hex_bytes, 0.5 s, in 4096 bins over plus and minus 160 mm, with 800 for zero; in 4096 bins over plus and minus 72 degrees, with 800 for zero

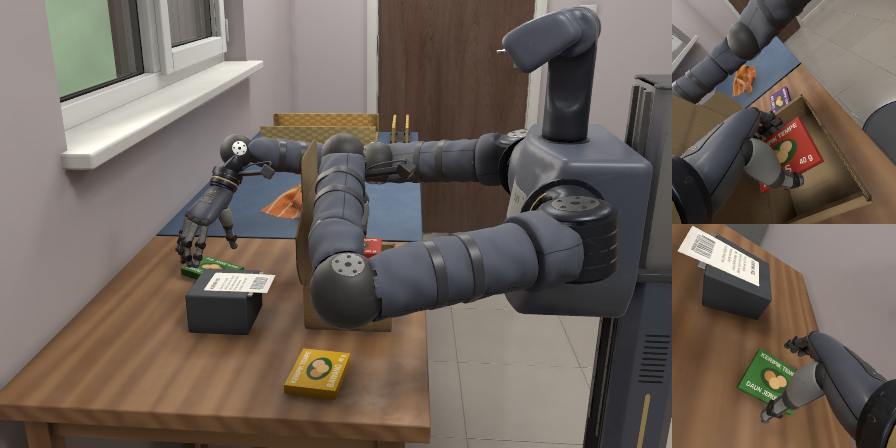R -264 536 1313, 0 100 0, -57 0 -82, 96, tips 15 -12 123, 21 106 124, 4 106 125, -13 107 122, -28 104 102. L 34 462 1157, 1 100 -1, -9 -1 -100, 75, tips 16 -2 125, 21 -92 125, 4 -92 125, -13 -92 121, -27 -89 109. Base. Camera 1368, 0 34 94, 100 1 0

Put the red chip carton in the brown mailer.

8008008008008008000008008008008008008008008008008008008008008008007BE75D83F8067F781E5EE800800800800800800800800800800800800800800800800800800
